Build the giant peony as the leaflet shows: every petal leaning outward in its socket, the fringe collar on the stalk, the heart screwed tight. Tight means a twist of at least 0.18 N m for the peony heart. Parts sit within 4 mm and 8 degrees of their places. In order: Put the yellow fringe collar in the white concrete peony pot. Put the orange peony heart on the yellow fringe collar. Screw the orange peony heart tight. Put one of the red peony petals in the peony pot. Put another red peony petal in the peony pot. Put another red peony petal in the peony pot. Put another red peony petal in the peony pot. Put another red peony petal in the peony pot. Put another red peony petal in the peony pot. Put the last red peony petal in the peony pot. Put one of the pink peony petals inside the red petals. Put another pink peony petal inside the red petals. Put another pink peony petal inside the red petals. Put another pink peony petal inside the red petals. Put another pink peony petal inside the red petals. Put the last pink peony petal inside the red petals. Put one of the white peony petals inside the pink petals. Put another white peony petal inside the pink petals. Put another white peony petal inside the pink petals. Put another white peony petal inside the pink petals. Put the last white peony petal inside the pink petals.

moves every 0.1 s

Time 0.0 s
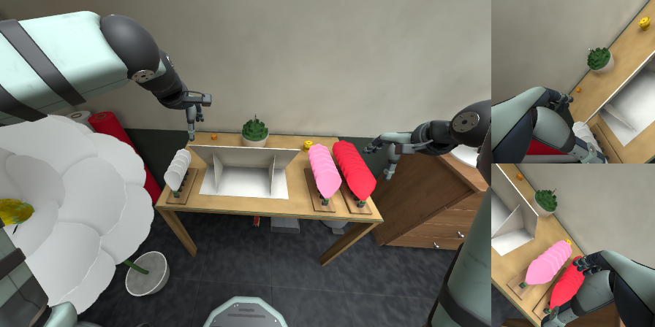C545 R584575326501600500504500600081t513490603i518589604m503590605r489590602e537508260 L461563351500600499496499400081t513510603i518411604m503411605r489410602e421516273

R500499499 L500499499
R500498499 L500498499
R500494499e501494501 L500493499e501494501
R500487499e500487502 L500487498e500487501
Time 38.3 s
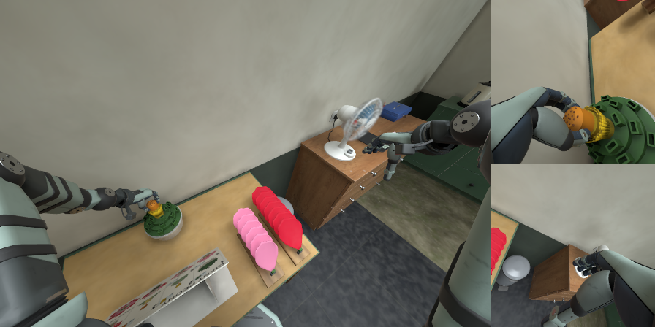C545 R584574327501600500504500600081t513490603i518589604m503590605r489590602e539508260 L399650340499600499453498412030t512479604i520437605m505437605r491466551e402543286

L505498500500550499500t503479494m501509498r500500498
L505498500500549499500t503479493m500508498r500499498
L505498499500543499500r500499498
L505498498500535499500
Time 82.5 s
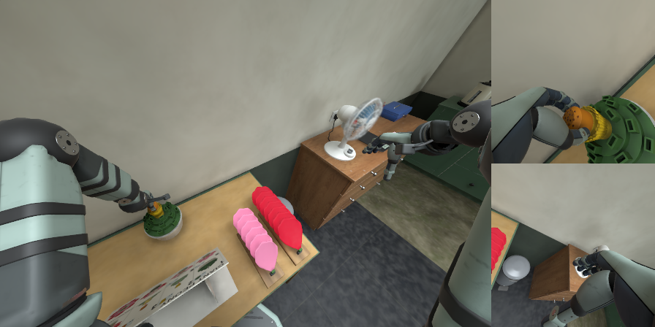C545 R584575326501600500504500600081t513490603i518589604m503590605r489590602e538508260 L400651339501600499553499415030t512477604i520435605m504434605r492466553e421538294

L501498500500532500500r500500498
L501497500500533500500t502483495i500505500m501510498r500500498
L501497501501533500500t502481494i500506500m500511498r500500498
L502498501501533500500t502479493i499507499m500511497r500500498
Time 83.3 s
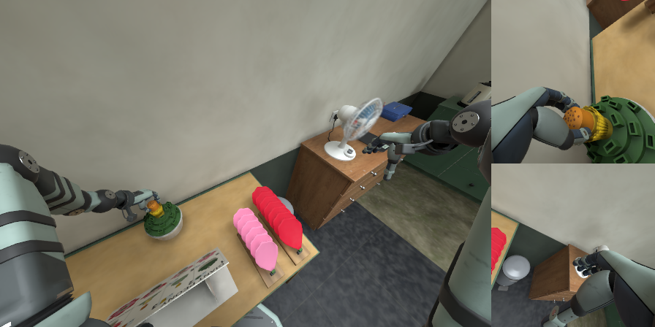C545 R584574327501600500504500600081t513490603i518589604m503590605r489590602e539508260 L400651339500600500458500409030t514478604i519436605m504435605r492466549e404544289

L504498500500532499500t500479493r500499499
L505498499500526500500
L505498498500518500500
L502498499500497500500
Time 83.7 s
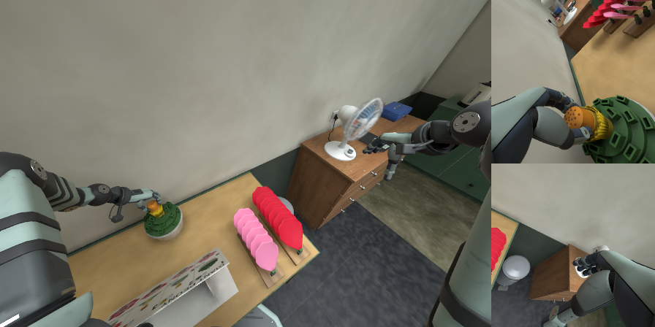C545 R585575326501600500504500600081t513490603i518589604m503590605r489590602e539508260 L399651339499600500432500427030t516478604i519435605m503436605r492465548e403549289

Lt496479493m502508498r500499499
L503498498
hold
hold
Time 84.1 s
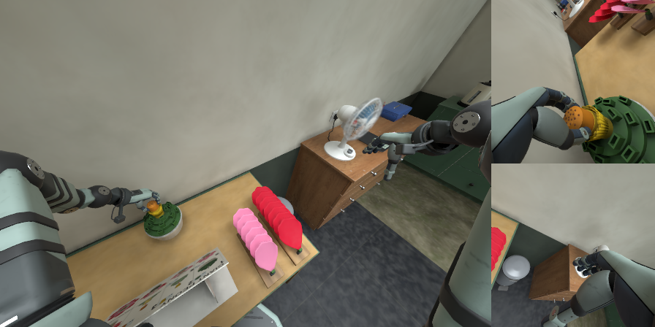C545 R584575326501600500504500600081t513490603i518589604m503590605r489590602e538508260 L399651339499600501438500422030t514478604i520435605m504435605r492464547e402548289

L503498499500502500500t498476491i500509499m501511497r500499500
L503498499500504500500t499472488i499511498m501514495
L503498499499506500500t499471488i499512498
L503498499499506500500t498471488
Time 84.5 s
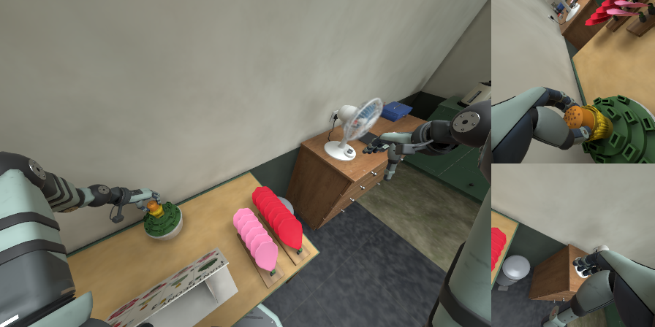C545 R584575326501600500504500600081t513490603i518589604m503590605r489590602e538508260 L399651339499600500434500425029t515477604i520435605m504436605r492464547e402549289

L504498499500506500500
L504498498500506499500
L504498498500505499500
hold
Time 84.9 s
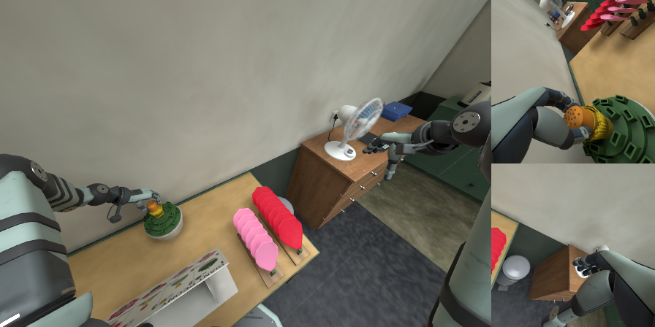C545 R584574326501600500504500600081t513490603i518589604m503590605r489590602e539508260 L399651339500600501429500429029t515477604i520435605m504436605r492464547e402550289

L504498498499503500500
L504498499499503500500
L504498499499503500500
L504498498500503500500t496471488
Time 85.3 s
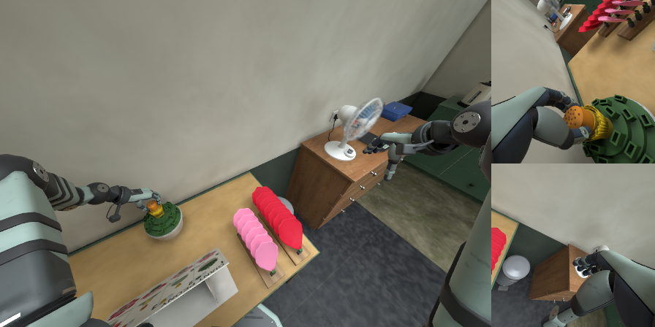C545 R585575326501600500504500600081t513490603i518589604m503590605r489590602e539508260 L399651339499600500427500431029t515477604i520435605m504436605r492464547e402550290

L504498498500503500500
hold
L504498498499503500500
hold
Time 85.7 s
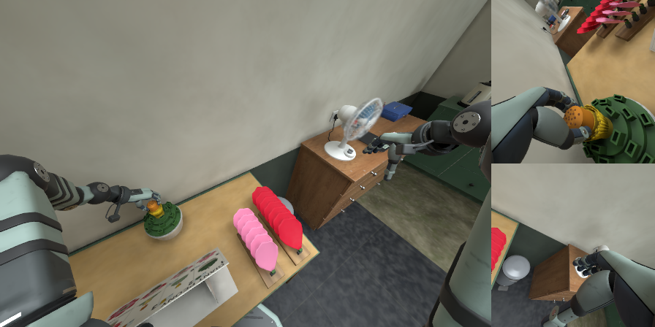C545 R585575326501600500504500600081t513490603i518589604m503590605r489590602e539508260 L399651339499600500426500433029t515477604i520435605m504436605r492464547e402551290

L504498498500503499500
L502498498500500500500t495471488
hold
L502498499
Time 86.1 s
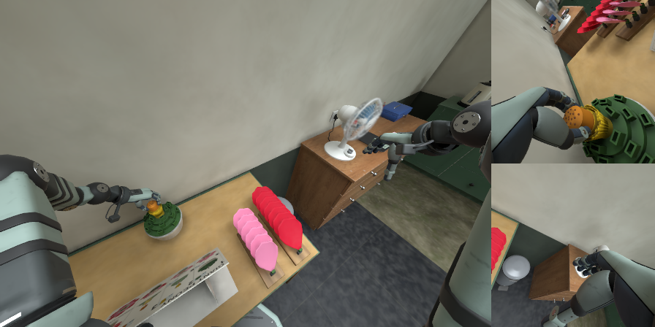C545 R584575326501600500504500600081t513490603i518589604m503590605r489590602e538508260 L398651339499600501426500432029t514477604i520435605m504435605r492464547e401551290

hold
hold
L502498499500503500500
L502498499500505500500
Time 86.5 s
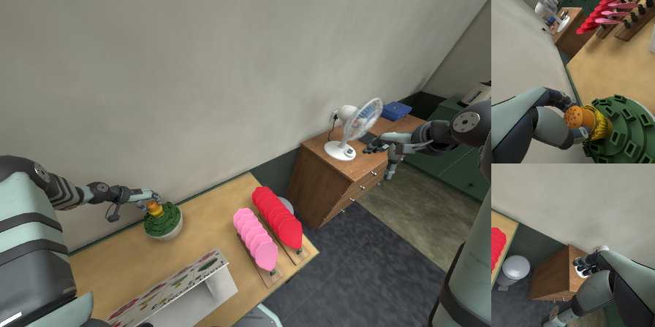C545 R584575326501600500504500600081t513490603i518589604m503590605r489590602e538508260 L398651339499600501425500434029t514477604i520435605m504435605r492464547e401551290

L502498499500506500500t495472488m501514496
L502498499500506500500
L502498498500506501500
L502498498500506501500
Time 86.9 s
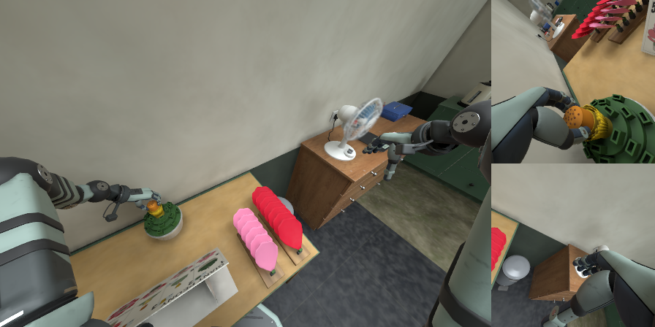C545 R584575326501600500504500600081t513490603i518589604m503590605r489590602e538508260 L398651339499600501420499440029t514477604i520435605m504435605r492464547e401552290

L501499499500500500500
hold
Lt494472488
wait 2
Lt496473489
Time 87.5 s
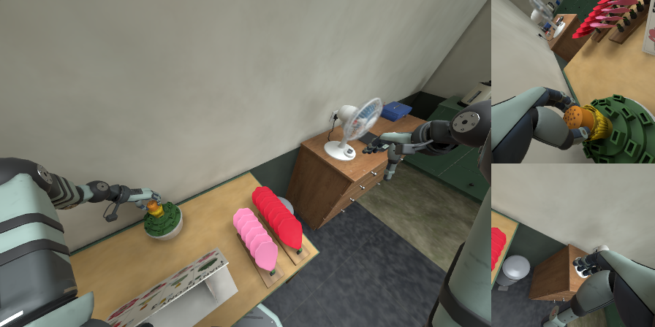C545 R584575326501600500504500600081t513490603i518589604m503590605r489590602e538508260 L398651339499600501421500439029t513477604i520435605m504435605r492464547e401553290

Lt496487496i500505499m501507498
Lt500501500i500500501m500500501
L502499499500502500500i500499500m500499500
hold
L502500499500503500500t499500500i500499500m500499500
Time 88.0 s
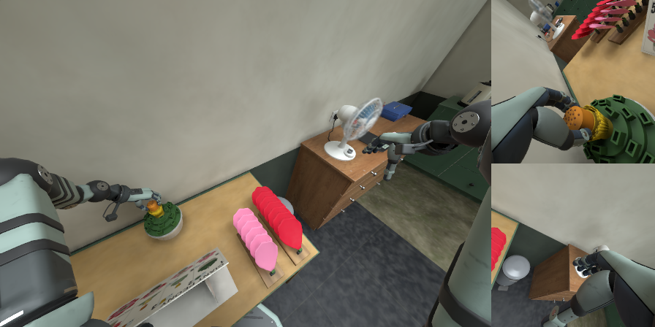C545 R584575326501600500504500600081t513490603i518589604m503590605r489590602e538508260 L398651339499600501420500440033t514479604i520434605m504434605r492464547e401553290

L502501500500503500500t499500500i500498500m500498500
L502501501500503500500t499505500i500495500m500494500r500500501
L502501501499503500500t499513500i500492500m501491500r500501504
L502500501499503500500t499514499i500494500m501494500r500501504
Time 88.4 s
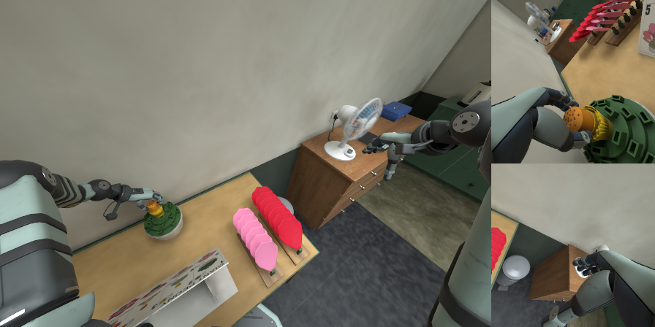C545 R584575326501600500504500600081t513490603i518589604m503590605r489590602e538508260 L399652340499600500417499444043t513485605i520429605m504429606r492464548e400555291

L502500500t500509500i500497500m501498500r500501504
Lt500502500i500501500m501502500r500501504
Li500502500r500501504
Li500503500m500503500r500501503
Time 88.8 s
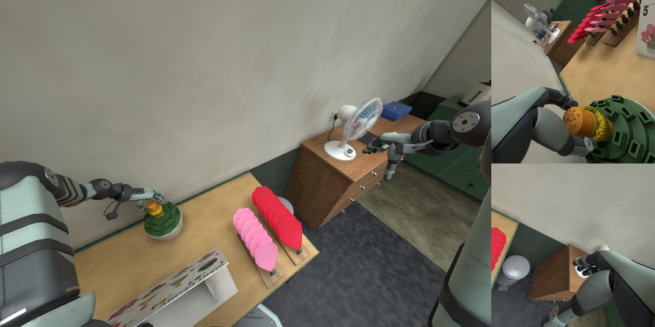C545 R584575326501600500504500600081t513490603i518589604m503590605r489590602e538508260 L399652340499600500417499445054t512493605i520427606m505427606r492465553e400556291

hold
hold
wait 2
L502498499
hold
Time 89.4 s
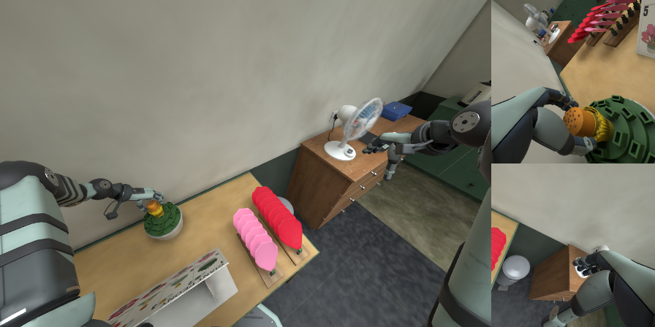C545 R584575326501600500504500600081t513490603i518589604m503590605r489590602e538508260 L399652340499600500417499445050t512492605i520429606m505429606r492466555e401555291

L501499499
hold
hold
L501499499501500499500t500497500i500503500m500504500
Lt500496500i500505500m500505500
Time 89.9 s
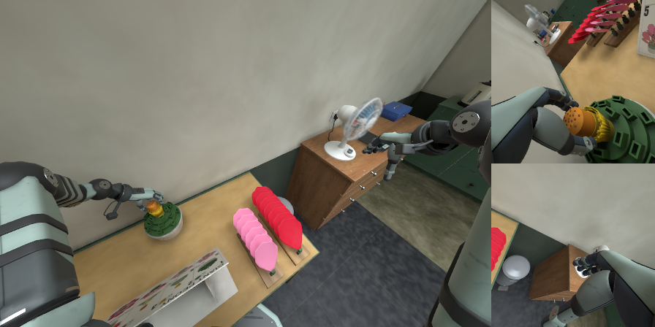C545 R584575326501600500504500600081t513490603i518589604m503590605r489590602e538508260 L399652340500600500417500445048t512491605i520431606m505431606r492466555e400556291

Lt500496500m500505500
Lt500496500i500505500m500506500
Lt500496500i500505500m500506500
Lt500496500i500506500m500506500
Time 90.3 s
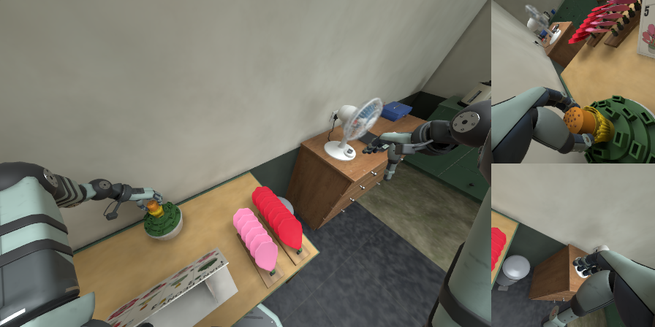C545 R584575326501600500504500600081t513490603i518589604m503590605r489590602e538508260 L399652340500600500417501445038t513487605i520436606m505437606r492466555e400556291

Lt500496500i500506500m500506500
Lt500496500i500506500m500503500
Lt500500499i500506500m500500499
Lt501487497i499507498m500507497r500500499
Lt502473492i498512496m500514494r500500497
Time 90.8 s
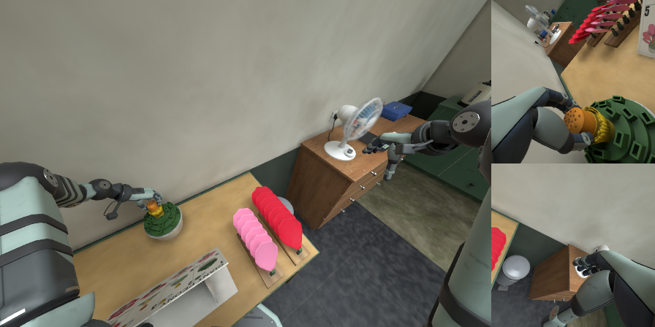C545 R584575326501600500504500600081t513490603i518589604m503590605r489590602e538508260 L399652340500600500417501445031t513485604i520441606m505440605r492466555e400556291

Lt502472492i498513496
Li498514496m500513495
Lr500500498
Lt503471490i498516495m499515495r500500498
L501498498t503467488i498518495m499517494r500500498
L501498497500499500500t503469489i498517495m499516494r500500498
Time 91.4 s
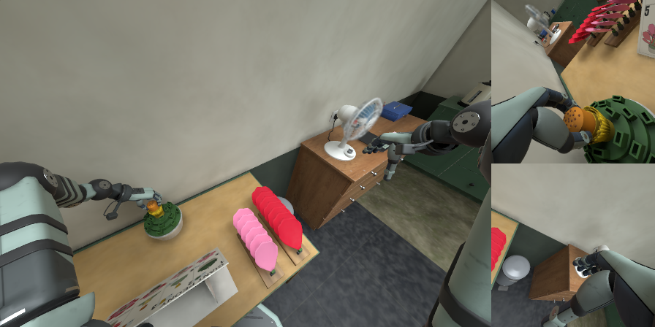C545 R584575326501600500504500600081t513490603i518589604m503590605r489590602e538508260 L399652340500600500417500445029t513483604i520441605m505442605r492466551e400556291

Lt503474492i498514496m500513495r500500498
Lt504471490i498516495m500515494r500499498
Lt504467488i498518494m500517493r500499498
Lt505464485i498520493m500519492
Lr500499499
hold
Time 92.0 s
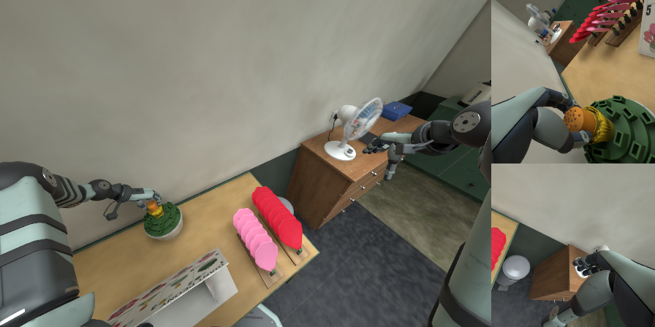C545 R584575326501600500504500600081t513490603i518589604m503590605r489590602e538508259 L399652340500600501417501444028t513482604i521442606m506442605r492464547e400555290

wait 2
L502497497499501501500
L502495497
L502494497
L502491497
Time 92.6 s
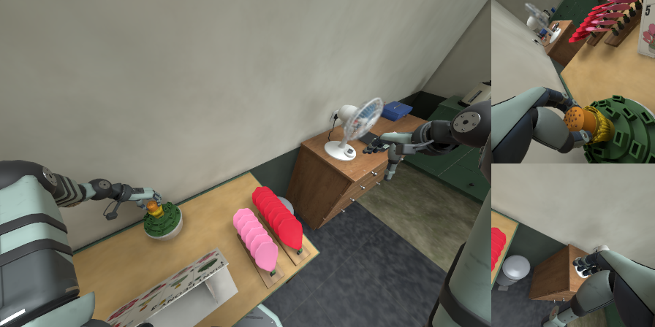C545 R584575326501600500504500600081t513490603i518589604m503590605r489590602e538508259 L399652340500600500417500444028t513482604i521441606m506441606r492464547e401555290

L502489497
L502486497
L503483497
L503480498
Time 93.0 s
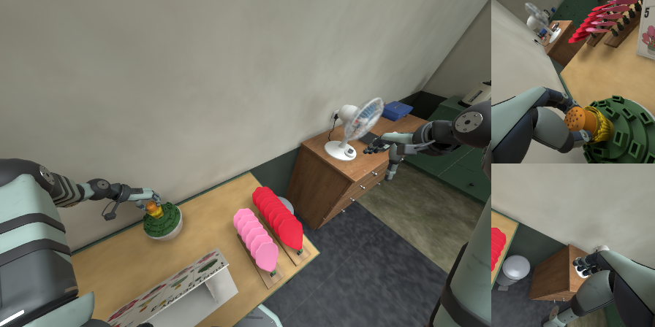C545 R585574326501600500504500600081t513490603i518589604m503590605r489590602e539507258 L400651338500600499417499444028t513482604i521441606m506441606r492464547e401553289

L504478500
L505476502
L505477501
L506479501
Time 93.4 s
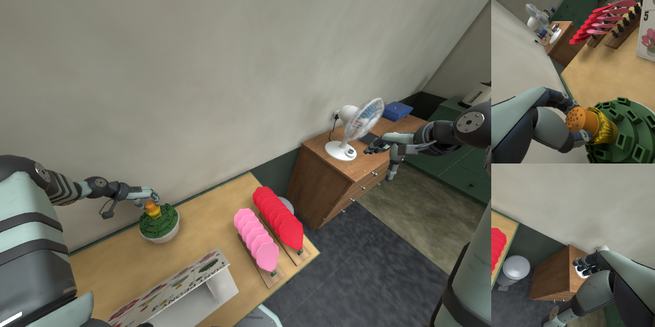C545 R585574325501600500504500600081t513490603i518589604m503590605r489590602e540507258 L400648338500600499417499444028t513482604i521442606m506443606r492464547e403551289

L505472501
hold
hold
hold
